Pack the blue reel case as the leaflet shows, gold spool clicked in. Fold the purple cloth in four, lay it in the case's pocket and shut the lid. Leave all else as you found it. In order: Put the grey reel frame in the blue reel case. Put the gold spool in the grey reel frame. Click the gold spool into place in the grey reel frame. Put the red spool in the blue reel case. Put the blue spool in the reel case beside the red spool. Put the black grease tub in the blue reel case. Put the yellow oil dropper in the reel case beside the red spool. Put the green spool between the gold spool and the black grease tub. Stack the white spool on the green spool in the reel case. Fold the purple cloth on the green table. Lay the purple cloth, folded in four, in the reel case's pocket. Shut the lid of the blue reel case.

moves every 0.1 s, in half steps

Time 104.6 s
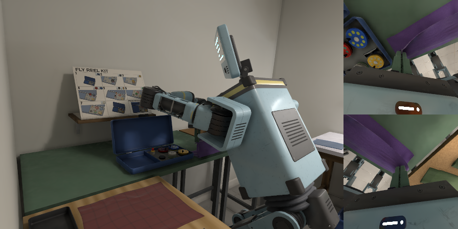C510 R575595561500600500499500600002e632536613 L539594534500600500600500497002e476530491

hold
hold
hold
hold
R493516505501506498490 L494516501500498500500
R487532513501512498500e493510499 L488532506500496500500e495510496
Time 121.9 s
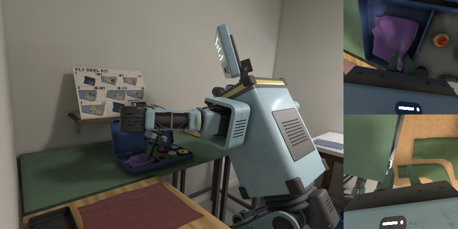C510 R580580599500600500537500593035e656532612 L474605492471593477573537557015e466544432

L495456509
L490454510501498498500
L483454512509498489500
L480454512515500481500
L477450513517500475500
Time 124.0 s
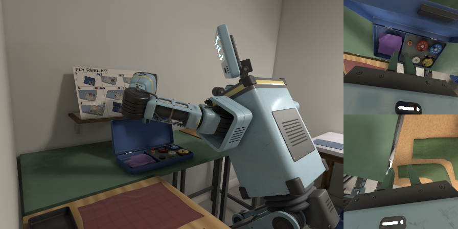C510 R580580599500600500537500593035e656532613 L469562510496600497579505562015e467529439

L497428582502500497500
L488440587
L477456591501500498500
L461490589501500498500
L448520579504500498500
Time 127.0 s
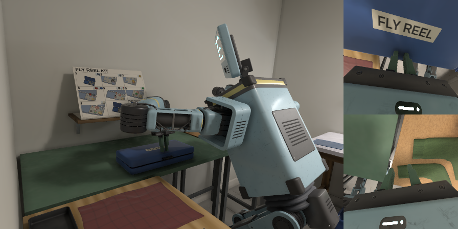C510 R580580599500600500537500593035e656532612 L494595492512598484579500562015e468542426

L502534497
L502530497
L499500502500500500500
hold
hold
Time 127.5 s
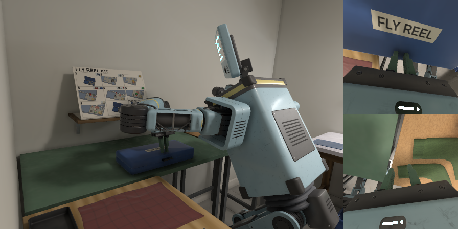C510 R580580599500600500537500593035e656532612 L494596492512598484579500562015e468542426

hold
hold
L500480500
L498458496500500500540
L492438484500500500540
L486428463500500500540
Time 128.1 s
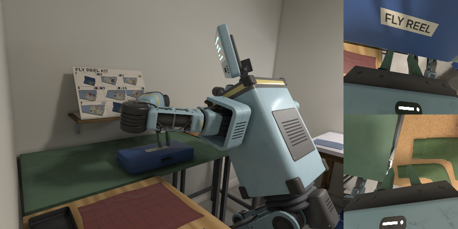C510 R580580599500600500537500593035e656532612 L493586489512598484579500562045e468540425

L479424446500500500540
L475426437500500500527
L474428436
L477436442
L485456460497500500500e518492471
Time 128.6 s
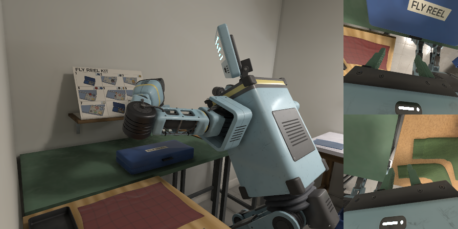C510 R580580599500600500537500593035e656532612 L487568473512598485579500561079e475540410

L492478478e512486484
L494490488
L497494495e507494495
L498496499e504492495
Le504490498
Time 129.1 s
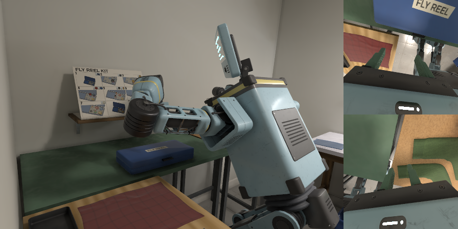C510 R580580599500600500537500593035e656531612 L486565471512598484579500561079e477537407

hold
L500500500
hold
hold
hold
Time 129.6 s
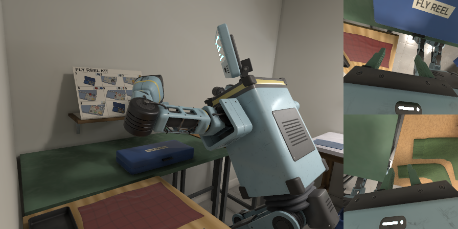C510 R580580599500600500537500593035e656532612 L486565471512598484579500561079e477536407

hold
hold
hold
hold
hold
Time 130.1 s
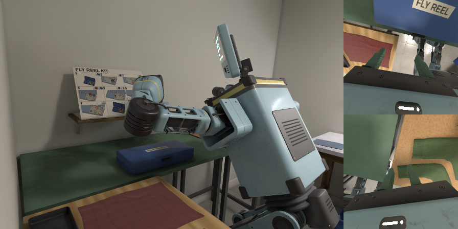C510 R580580599500600500537500593035e656532612 L486565471512598484579500561079e477536407

done
